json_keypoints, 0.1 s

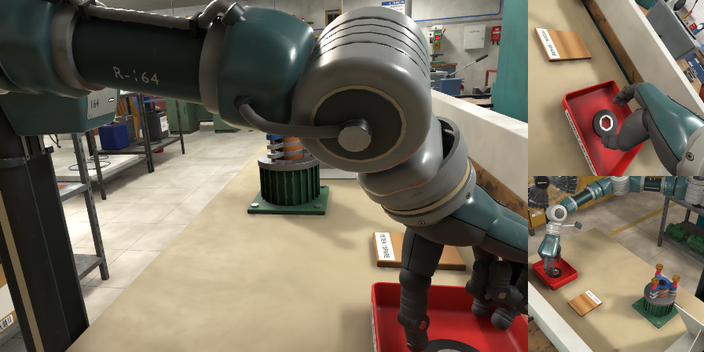R 615 -497 51, -1 -1 -100, 91 41 -1, 64, tips 15 9 124, 23 87 126, 6 89 126, -10 42 56, -22 42 51. Base. Camera 483 -772 264, -6 96 -28, 100 5 -7
{"arm": {"points": [616.1, -496.3, 171.3, 576.5, -514.3, 51.9, 653.1, -479.9, 50.8], "thumb": [15.1, 9.0, 124.5], "index": [23.5, 86.7, 125.8], "middle": [6.2, 89.4, 126.1], "ring": [-9.9, 41.8, 56.2], "little": [-22.0, 41.8, 50.9]}, "base": [0.0, 0.0, 0.000]}

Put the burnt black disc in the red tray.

{"arm": {"points": [602.7, -487.3, 220.7, 559.8, -506.7, 101.4, 642.3, -469.5, 100.0], "thumb": [15.1, 3.4, 124.5], "index": [23.5, 90.0, 125.7], "middle": [6.3, 90.6, 125.1], "ring": [-9.9, 40.8, 60.2], "little": [-21.6, 40.2, 55.5]}, "base": [0.1, 0.1, 0.000]}
